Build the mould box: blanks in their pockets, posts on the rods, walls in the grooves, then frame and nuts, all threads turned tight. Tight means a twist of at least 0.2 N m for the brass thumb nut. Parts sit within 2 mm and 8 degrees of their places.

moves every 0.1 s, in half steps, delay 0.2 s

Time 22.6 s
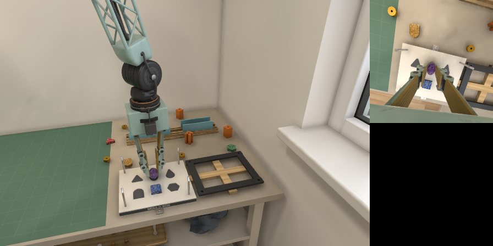C530 R468640419500600500595500530029e437446388

R501510498
R500506500
hold
hold
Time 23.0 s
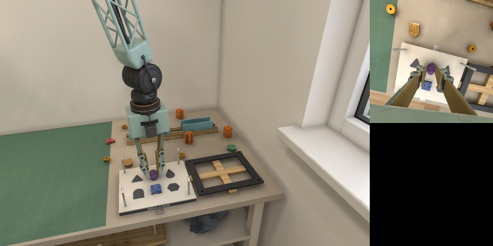C530 R468641419500600501595499531029e438447388

R500498500
R500490500
hold
hold
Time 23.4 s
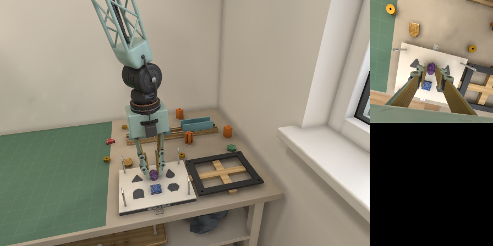C530 R469641419500600500595500531029e438446388

R500500500
hold
hold
hold
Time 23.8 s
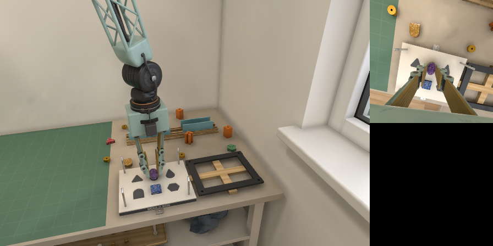C530 R468640419500600500595500531029e437446388

R500504500500502500500
R500508500
R500510500
R500510500
hold
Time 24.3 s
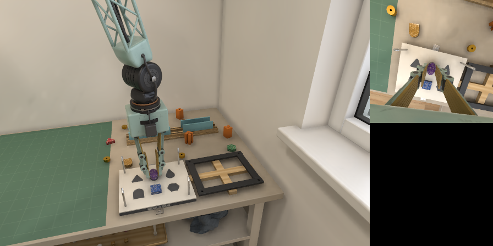C530 R468641419500600500595500530029e438447389

hold
R501502498500500500510
R501502498500500500509
hold
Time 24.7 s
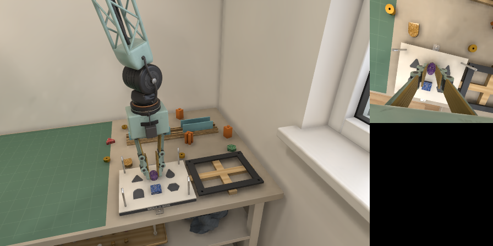C530 R468642419500600500595500530029e438447389

hold
hold
hold
R499486502
R497472503
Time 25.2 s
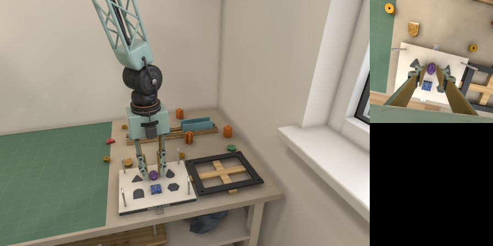C530 R469642419500600500595500530038e439447389

R488462512500502500500
R476464527500504500508
R456476553500508500500
R439488572500510500500
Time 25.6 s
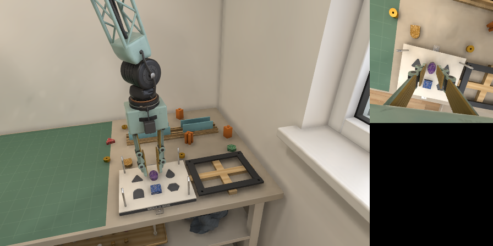C530 R467636421500600500596500529038e433442388

R427498584499512502500
R423498589499514502500
R423496591502514501500
R423496591502512501500
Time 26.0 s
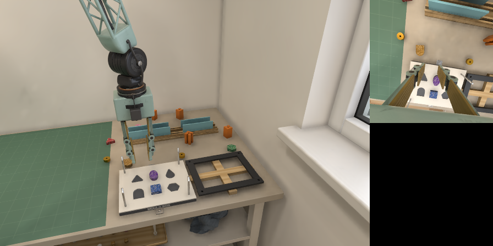C530 R453633436500600500598500521046e421442398

R423496591503512503500
R422498593503512503500
R423496591504514502500
R421496588504514502500
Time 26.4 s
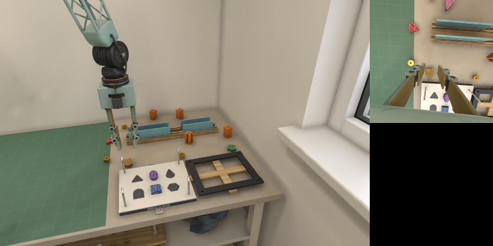C530 R436633457501600499599499511046e407445409

R426498582503512503500
R436502575503510503500
R454518557503508503500
R472536536504504502500
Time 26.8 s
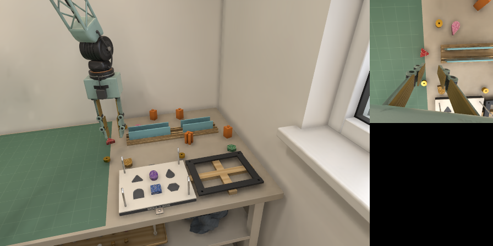C530 R420632475501600499600499501046e395448418

R487540514
R498530504
R503518499
hold
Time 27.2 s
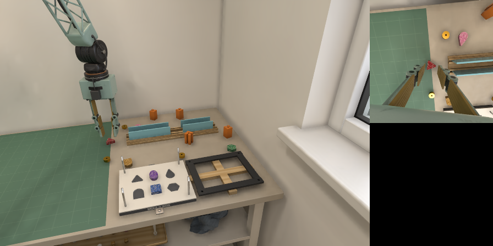C530 R414638482501600499600499499046e393454424

hold
hold
hold
hold
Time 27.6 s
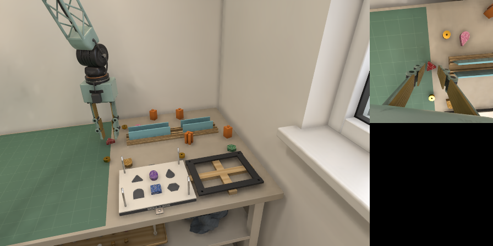C530 R414640482500600500600500499046e394454424

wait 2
R500510500
R501522503500502500500
R501526503
R499522502
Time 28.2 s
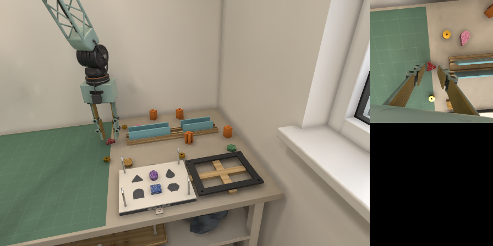C530 R415642482500600500600500498046e394456425

R500514500
hold
hold
R500498500500500500460
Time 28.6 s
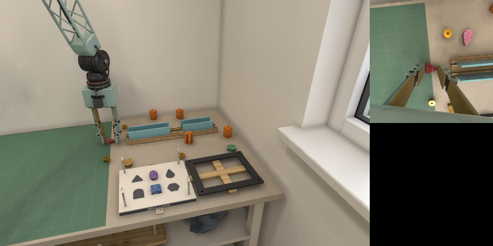C530 R415646482500600500600500498046e395458427

R500500500500500500460
R500500500500500500460
R500500500500500500461
hold
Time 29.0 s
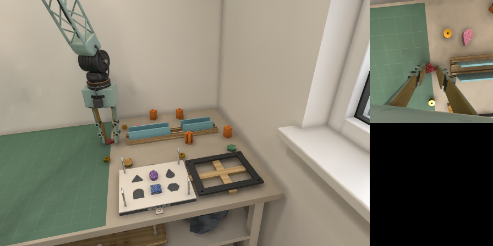C530 R415645482500600500600500498034e395458427

hold
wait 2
R500486500
R502472496
R513458479500502500500
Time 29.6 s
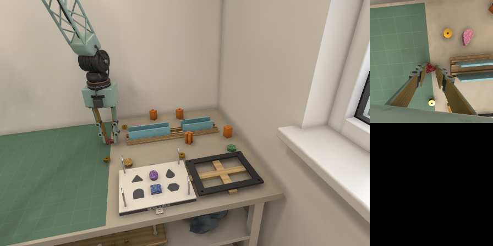C530 R415644482500600500600500498033e395458426

R526456459499504502500
R541454433499508502500
R552460413497512501500
R558464403497512501500
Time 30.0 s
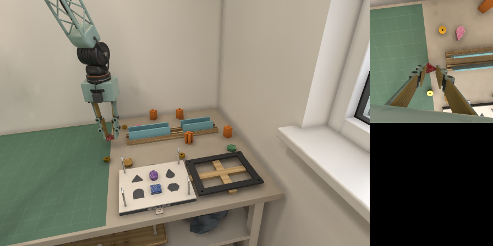C530 R420635474500600501600500495033e398448417

R561464402496512500500
R561464402496514498500
R558464403496514498500
R559462401496512500500
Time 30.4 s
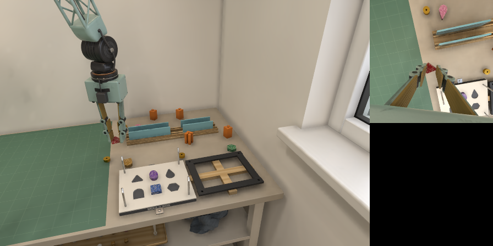C530 R433627452499600502599501485033e407438402

R562464400494512500500
R562474400494512500500
R558490403494512498500
R552522418496512498500
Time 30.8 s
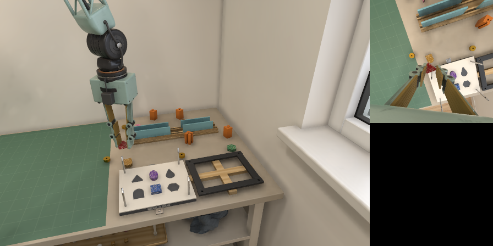C530 R446619431499600502597501476033e414430386

R540554436496508498500
R525580461496504498500
R511586479
R505566493497502497500
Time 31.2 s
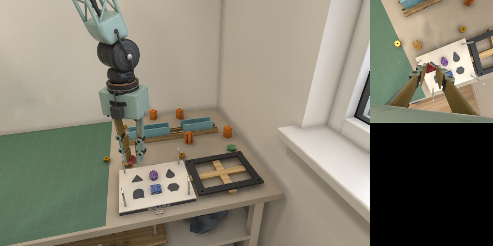C530 R455629416498600501595502470033e426435384

R501540498
R500516500
hold
hold
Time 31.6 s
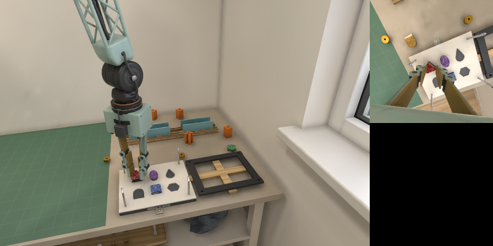C530 R455639415500600500595500469033e431442389

R500500500
R500502500
R500508500
R500512500
R500514500
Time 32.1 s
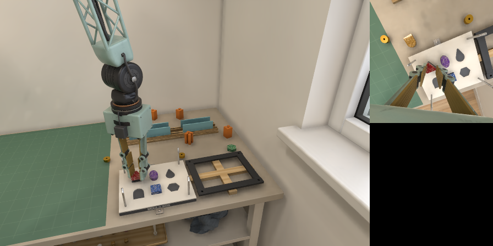C530 R455639415500600500595500469033e432443390

R500512500
hold
hold
hold
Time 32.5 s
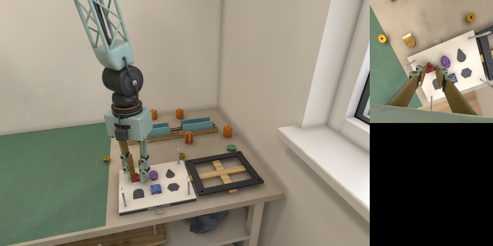C530 R455642415500600500595500469033e433444391

hold
R500502500500500500510
R500502500500500500506
hold
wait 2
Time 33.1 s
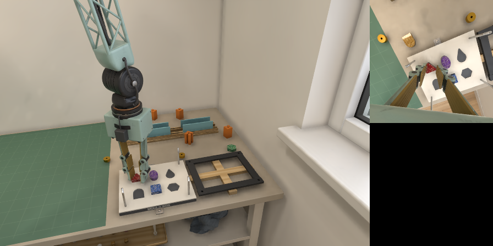C530 R455642415500600500595500469039e433445391

hold
R500486500
R502470501
R507444503
R518426510500498500509
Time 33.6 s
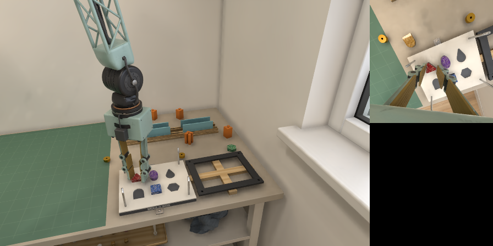C530 R455639415500600500595500469039e431442389

R539420521500496500500
R564430534499494502500
R587456545499494502500
R602480552500492500500
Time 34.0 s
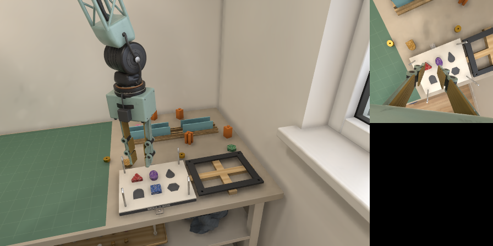C530 R463623420500600500596500471048e427433381

R607498554500490500500
R609504555501490498500
R609506557502492496500
R609506557502492496500
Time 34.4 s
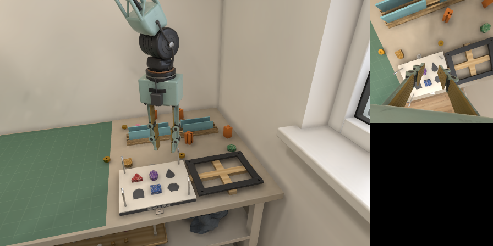C530 R486620431498600499597502478048e436441383

R609506555502492496500
R609508557502492494500
R609508557502490494500
R609508555504490495500
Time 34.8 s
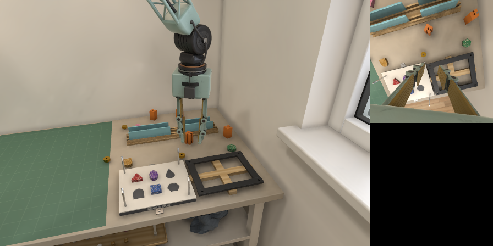C530 R509621443498600499599502483048e447454388

R609508555504492495500
R605510555502492494500
R596530551502492494500
R582552541504494495500
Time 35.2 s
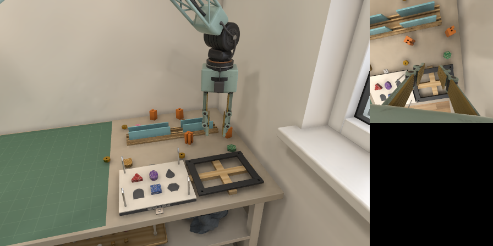C530 R532621455498600499600502490048e459471393

R557572529504496495500
R530580517
R512566507
R504542502
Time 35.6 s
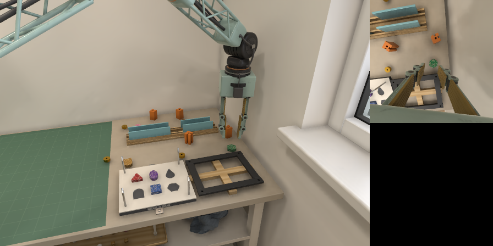C530 R545635461498600499600502494048e467491398

R500518500
R499508502
hold
hold
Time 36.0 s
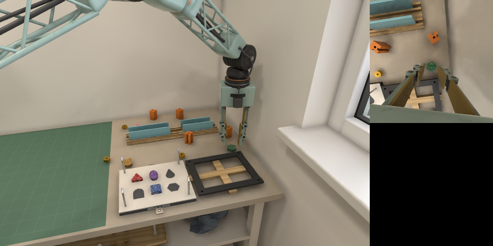C530 R545640462500600500600500494048e468493398

hold
hold
R500510500500498500500
R502522501500496500500
R502528501
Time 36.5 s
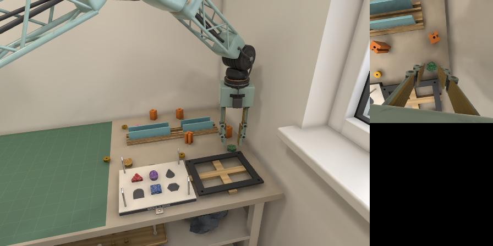C530 R545640462500600500600500494048e468493398

R500524500500498500500
R500512500
hold
hold
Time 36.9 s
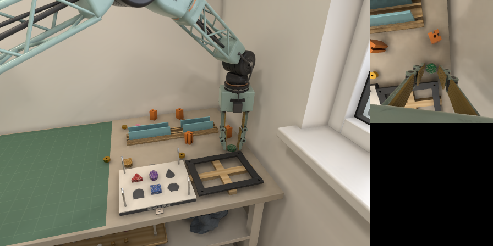C530 R545645462500600500600500496048e469497399

R500500500500500500460
R500500500500500500460
R500500500500500500460
R500500500500500500460
hold
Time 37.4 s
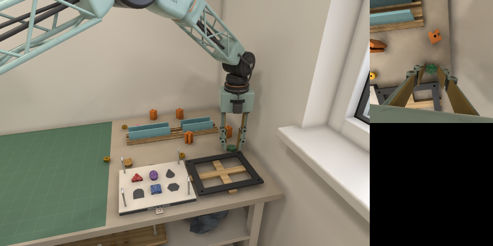C530 R545646462500600500600500496036e469497399

hold
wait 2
R498486499
R495472496
R480462481500504500500
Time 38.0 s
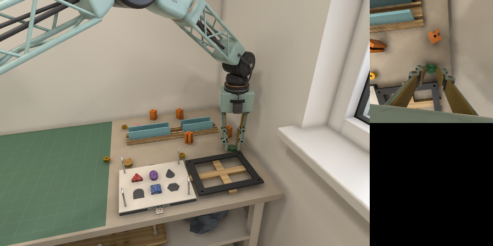C530 R545645462500600500600500496035e469496399

R462466462500506500500
R437474439499508502500
R420484423498510504500
R410490414497512503500
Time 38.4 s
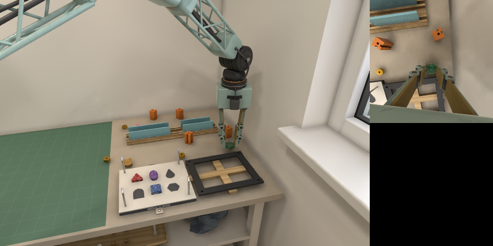C530 R539638456501600501600499493035e464481394

R407488411497512503500
R407488411496512505500
R407490411495512507500
R407492411495512507500
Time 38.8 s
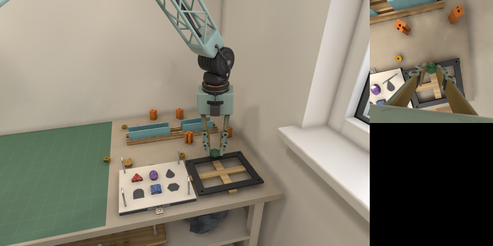C530 R520636437503600502599498484035e456461386

R410492410496512505500
R411490413496512505500
R417494419496510505500
R432506434495508507500
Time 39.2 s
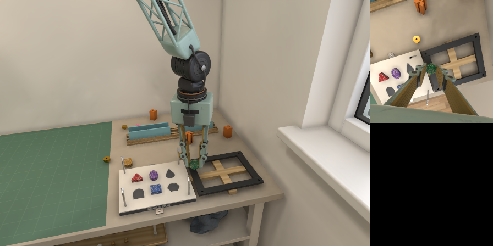C530 R500634418503600502597498475035e448447378

R453520452495506507500
R476532475496504505500
R492532492
R498522499
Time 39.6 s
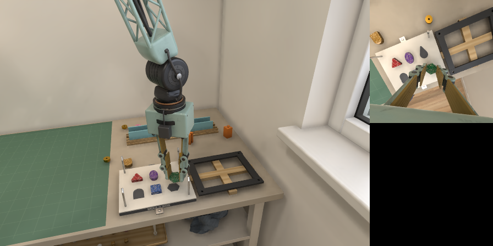C530 R487636405501600501595499470035e447445375

hold
hold
hold
R500506500
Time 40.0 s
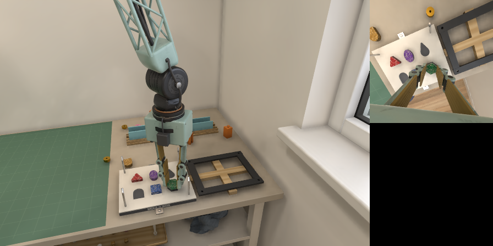C530 R486640404500600500595500469035e449447376

R500512500
R502514501
R500510500
R500506500
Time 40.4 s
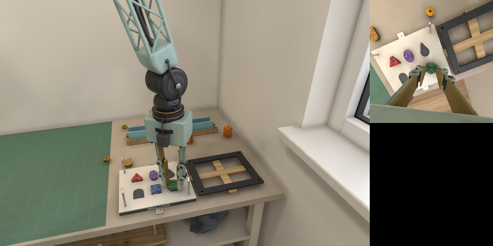C530 R486641405500600500595500469035e450448377

hold
hold
R500500500500500500510
R500500500500502500507
hold
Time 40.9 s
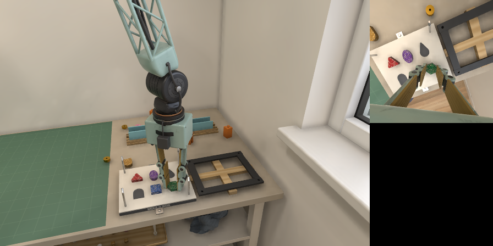C530 R486642405500600500595500469035e450449377

R500500500500500500500
hold
hold
hold
hold
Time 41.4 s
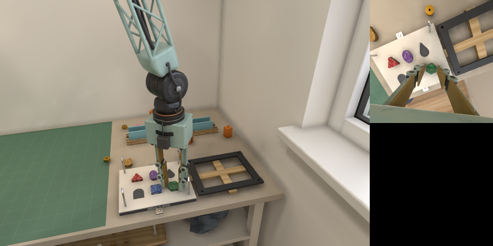C530 R486642405500600500595500469045e450449377

hold
hold
R500486500
R497472503500498500504
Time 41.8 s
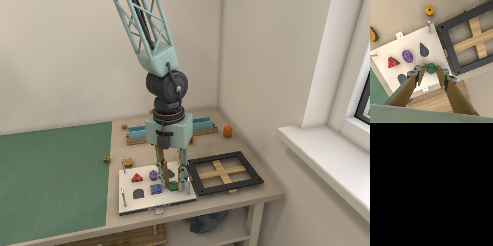C530 R486642405500600500595500469042e450449377

R484460513500494500500
R467460527500488500500
R442468549500476500500
R423480565500468500500
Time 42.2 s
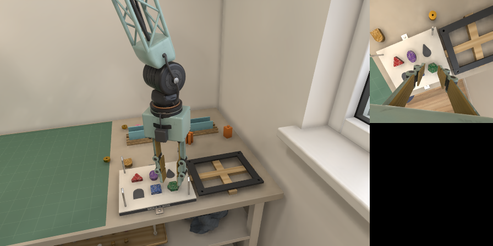C530 R483635408500600500596500473046e444443377

R409486577499464502500
R406486580499462502500
R403484581501462503500
R403484581501462503500
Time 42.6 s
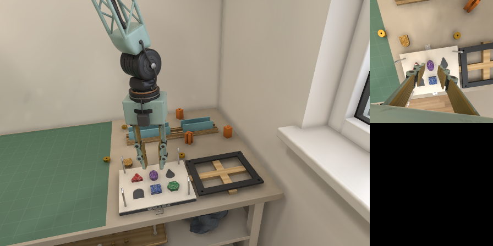C530 R464631423501600499600499500046e429439387

R411490573501464503500
R423504565502468505500
R446532547502478505500
R469554528503486503500
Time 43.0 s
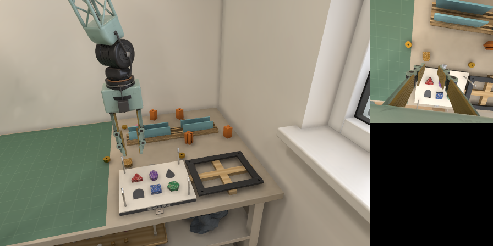C530 R445629439501600499597499526046e415438397

R486554512
R497538501
R503520499
R500508500
